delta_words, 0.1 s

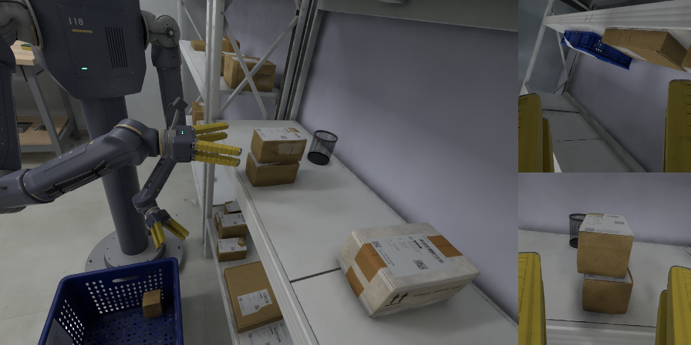R -22 290 548, 94 3 33, 33 0 -94, 110. L -225 846 648, 73 29 -61, 46 46 76, 110. Camera 1395, 9 56 82, 99 -15 0

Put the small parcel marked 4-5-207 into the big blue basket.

R right 0 tipaway 0 L right 6 up 2 away 5 ccw 2
